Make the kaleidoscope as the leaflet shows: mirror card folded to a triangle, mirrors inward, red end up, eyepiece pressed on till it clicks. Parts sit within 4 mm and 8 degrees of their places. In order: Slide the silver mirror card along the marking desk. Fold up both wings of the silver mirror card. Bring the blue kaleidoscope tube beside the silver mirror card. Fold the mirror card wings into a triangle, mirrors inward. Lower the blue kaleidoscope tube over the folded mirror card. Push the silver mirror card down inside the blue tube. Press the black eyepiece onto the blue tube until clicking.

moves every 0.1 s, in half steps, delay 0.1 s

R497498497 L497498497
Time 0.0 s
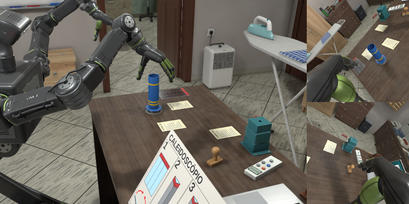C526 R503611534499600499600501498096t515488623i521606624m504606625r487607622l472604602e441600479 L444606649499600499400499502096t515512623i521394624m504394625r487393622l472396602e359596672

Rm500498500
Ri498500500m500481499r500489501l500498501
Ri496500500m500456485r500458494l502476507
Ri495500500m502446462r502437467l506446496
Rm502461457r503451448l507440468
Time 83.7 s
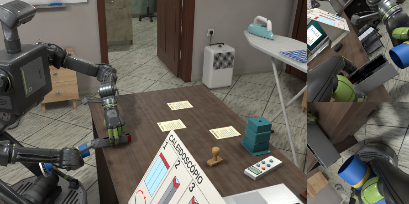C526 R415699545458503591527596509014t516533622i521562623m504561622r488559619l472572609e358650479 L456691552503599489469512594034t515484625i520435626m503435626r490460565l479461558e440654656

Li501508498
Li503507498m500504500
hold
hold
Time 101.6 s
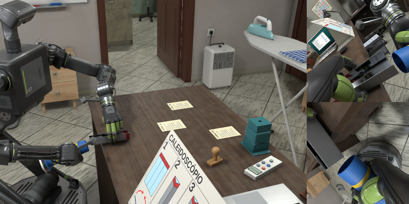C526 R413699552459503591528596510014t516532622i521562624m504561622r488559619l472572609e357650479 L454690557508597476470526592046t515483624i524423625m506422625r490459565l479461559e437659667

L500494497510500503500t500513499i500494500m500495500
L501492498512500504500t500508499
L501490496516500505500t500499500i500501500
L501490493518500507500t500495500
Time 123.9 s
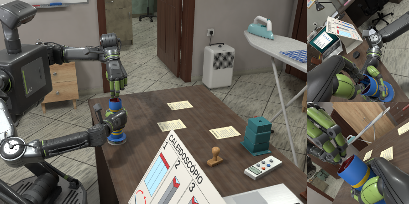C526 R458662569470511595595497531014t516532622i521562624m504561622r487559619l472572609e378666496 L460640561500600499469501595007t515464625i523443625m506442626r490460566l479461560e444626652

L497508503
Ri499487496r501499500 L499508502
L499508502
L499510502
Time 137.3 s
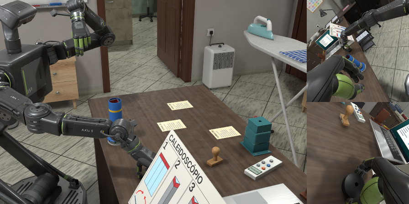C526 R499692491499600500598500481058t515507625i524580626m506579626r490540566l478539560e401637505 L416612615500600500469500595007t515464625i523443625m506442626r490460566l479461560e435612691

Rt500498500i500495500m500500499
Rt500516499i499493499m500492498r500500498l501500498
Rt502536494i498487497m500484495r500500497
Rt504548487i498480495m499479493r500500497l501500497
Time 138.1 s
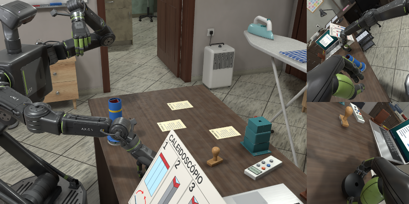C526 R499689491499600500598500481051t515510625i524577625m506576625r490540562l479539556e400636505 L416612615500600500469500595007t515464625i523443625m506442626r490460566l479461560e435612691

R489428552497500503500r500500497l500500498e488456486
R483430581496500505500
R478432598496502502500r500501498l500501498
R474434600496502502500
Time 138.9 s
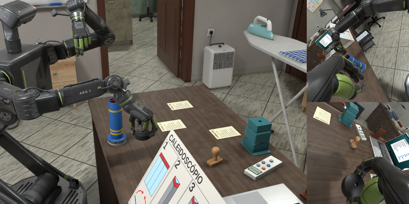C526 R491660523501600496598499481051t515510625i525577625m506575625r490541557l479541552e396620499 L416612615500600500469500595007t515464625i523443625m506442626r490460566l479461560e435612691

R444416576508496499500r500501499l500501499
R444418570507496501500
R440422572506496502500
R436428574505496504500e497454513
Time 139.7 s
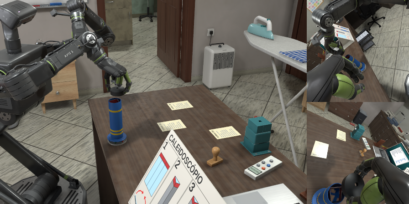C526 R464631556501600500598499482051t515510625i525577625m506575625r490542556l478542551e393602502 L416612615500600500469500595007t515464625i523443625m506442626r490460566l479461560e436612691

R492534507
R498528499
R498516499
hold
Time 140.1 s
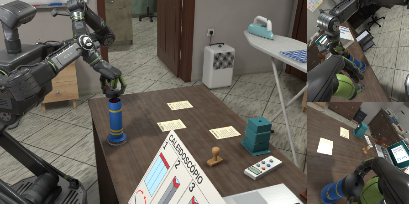C526 R460637560501600500598499481051t515510625i525577625m506575625r490542556l478542551e394604502 L416613615500600500469500595007t515464625i523443625m506442626r490460566l479461560e436612691

hold
hold
R497498500500502500500
hold
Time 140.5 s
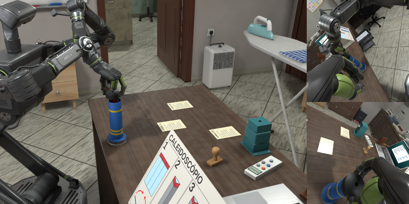C526 R460638561501600500598499482051t515510625i525577625m506575625r490542556l478542551e394605502 L416612615500600500469500595007t515464625i523443625m506442626r490460566l479461560e436612691

hold
R500498500
R504502498
R505506497
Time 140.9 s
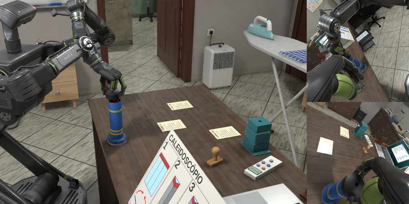C526 R460638561501600500598499481051t515510625i525577625m506575625r490542556l478542551e394604502 L416612615500600500469500595007t515464625i523443625m506442626r490460566l479461560e436612691

R504508498
R503506497
R501506498
R501508498500500500500
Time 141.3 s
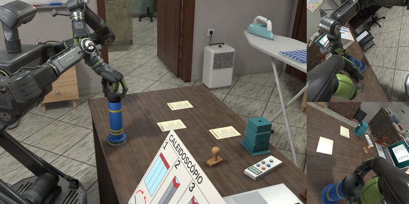C526 R462640560500600500598499481051t515510625i525577625m506575625r490542556l478542551e395606502 L416612615500600500469500595007t515464625i523443625m506442626r490460566l479461560e436612691

R498508499
R497508500
R497508500
R497510500t505546486i496475493r500501500
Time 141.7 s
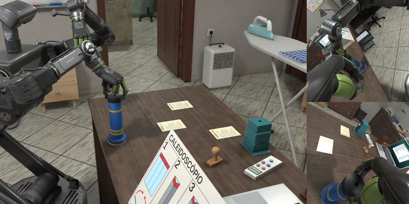C526 R462643560500600500598499481051t515510625i525577625m506575625r490542556l478542551e395607502 L416612615500600500469500595007t515464625i523443625m506442626r490460566l479461560e436612691

R498512499e498498499
R498510499e498498499
R498506499
R497508500
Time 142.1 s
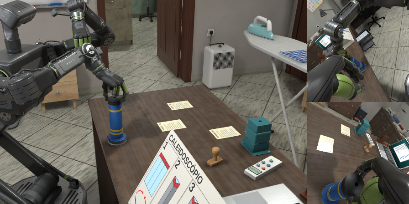C526 R462645560500600500598500481051t517510625i524577625m505575625r490543556l478542551e395607501 L416612615500600500469500595007t515464625i523443625m506442626r490460566l479461560e436612691

R497508500
R497512500
R497516500
R499520502
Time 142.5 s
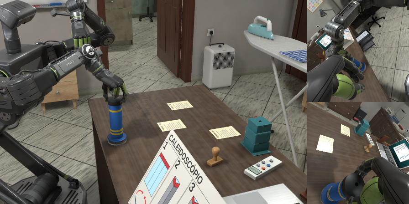C526 R462646560501600500598499481051t517510624i523577625m505575625r490543556l478542551e395608501 L416612615500600500469500595007t515464625i523443625m506442626r490460566l479461560e436612691

R499524502
R497528500
R497532500t503547486i498476494
R496534502
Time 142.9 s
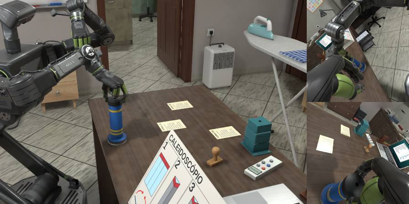C526 R462646560502600500598498481051t516509624i523576625m505574624r490543556l478542551e395608501 L416612615501600500469501595007t515464625i523443625m506442626r490460566l479461560e436612691

R496538502
R501500498500500500500
hold
hold
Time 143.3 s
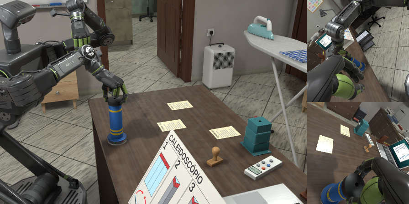C526 R462646560502600500598498480051t516509624i524576625m505574625r490543556l478542551e395608501 L416613615500600500469500595007t515464625i523443625m506442626r490460566l479461560e435612691

hold
hold
hold
R500498500
R500494500
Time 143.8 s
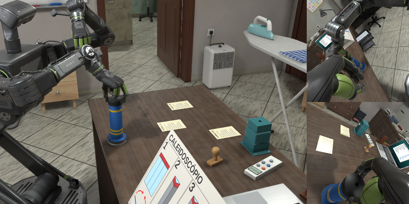C526 R462646560502600500598498481051t516509624i524576625m505574625r490543556l478542551e395608501 L416612615500600500469500595007t515464625i523443625m506442626r490460566l479461560e436612691

R500492500
R497488500
hold
hold
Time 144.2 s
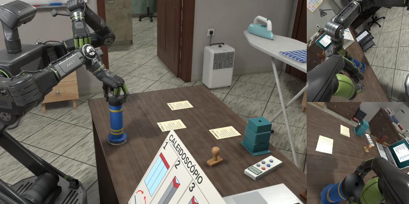C526 R463645560502600500598498481051t516509624i524576625m505574625r490543556l478542551e395608501 L416612615500600500469500595007t515464625i523443625m506442626r490460566l479461560e435612691

hold
hold
R498498499
R498502499
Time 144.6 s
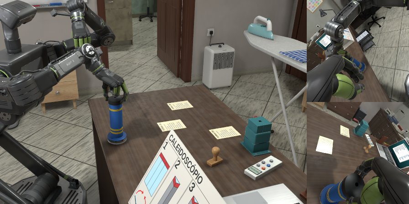C526 R463645560502600500598498481051t516509624i524576625m505574625r490543556l478542551e395608501 L416612615500600500469500595007t515464625i523443625m506442626r490460566l479461560e435612691

R497506500
R497506500
hold
R498498499
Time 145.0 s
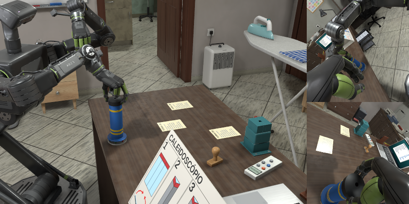C526 R463646560502600500598498481051t516509624i524576625m505574625r490543556l478542551e395608501 L416612615500600500469500595007t515464625i523443625m506442626r490460566l479461560e435612691

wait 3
R497498500
hold
Rt503543490i498479495m500480493
Rt501520498i499490499m500490498
Rt500499500i500501500m500501500
Rt500498500i500503500m500503500
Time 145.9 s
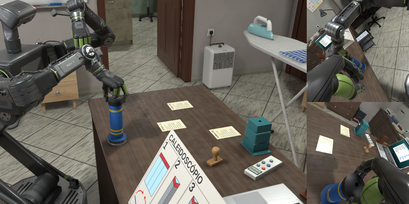C526 R463646560502600500598498481053t516508624i524576625m505575625r490543556l478542551e395608501 L416612615500600500469500595007t515464625i523443625m506442626r490460566l479461560e435612691

Rt500497500i500505500m500505500
Rt500492499i500513500m500513500r500499502l500499501
Rt499488499i500515500m501517500r500499504l501498505
Rt499493500l500499503
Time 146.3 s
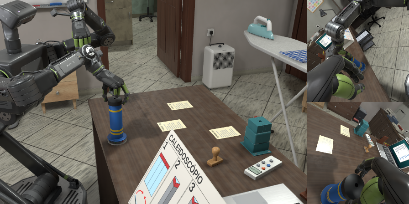C526 R463646560502600500598498481070t516501624i524587626m505585625r490542557l478541552e395608501 L416612615500600500469500595007t515464625i523443625m506442626r490460566l479461560e435612691

Rt499499500m501506500r500498506l501498505
Rt500503501l501499504
Rt500503500r500499505l501499504
Rr500500502
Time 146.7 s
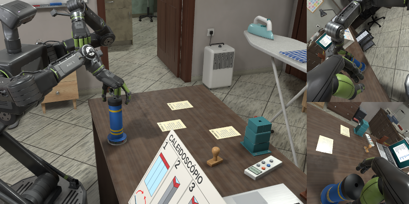C526 R463646560502600500598498481082t515498624i524594625m506594625r490540564l479539558e395608501 L416612615500600500469500595007t515464625i523443625m506442626r490460566l479461560e435612691

Rt500501500r500500502
R498486499r500500501l500500501
R497468500
R491448495
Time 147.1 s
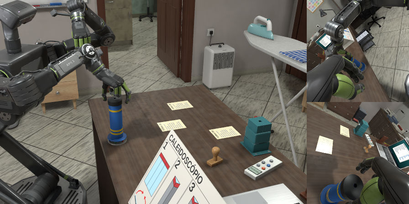C526 R463644560502600500598498481080t515499624i524594625m506594625r490540566l479539559e395608501 L416612615500600500469500595007t515464625i523443625m506442626r490460566l479461560e435612691

R483434486
R469436472
R456448459
R448458450
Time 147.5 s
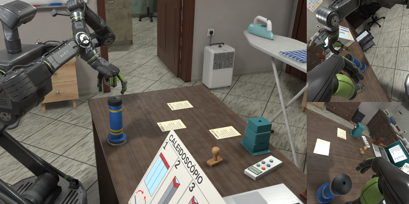C526 R458631556502600500598498481080t515499624i524594625m506594625r490540566l479539560e391603499 L416612615500600500469501595007t515464625i523443625m506442626r490460566l479461560e435612691

R445464448e447490460
R454470455
R467478468
R481488482
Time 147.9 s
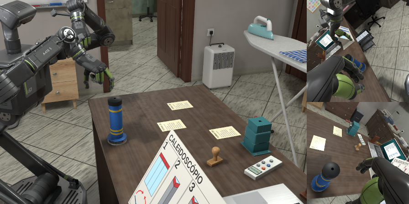C526 R448624545503600500598497480080t515499624i524594625m506594625r490540566l479539560e381601491 L416612615500600500469500595007t515464625i523443625m506442626r490460566l479461560e436612691

R491494495
R497498500
hold
R497498500
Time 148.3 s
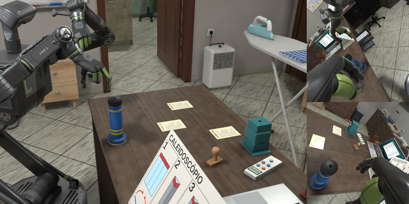C526 R446624544502600500598498481080t515499624i524594625m506594625r490540566l479539560e378601489 L416612615500600500469500595007t515464625i523443625m506442626r490460566l479461560e436612691

hold
hold
hold
hold
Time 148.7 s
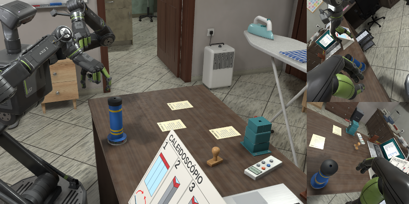C526 R446624544502600500598498480080t515499624i524594625m506594625r490540566l479539560e378601489 L416612615500600500469500595007t515464625i523443625m506442626r490460566l479461560e436612691

hold
hold
hold
hold
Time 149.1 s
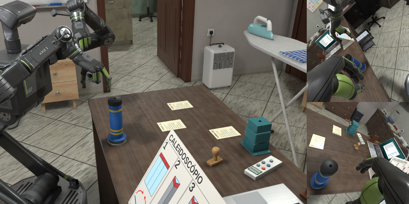C526 R446624544502600500598498480080t515499624i524594625m506594625r490540566l479539560e378601489 L416612615500600500469500595007t515464625i523443625m506442626r490460566l479461560e436612691

done
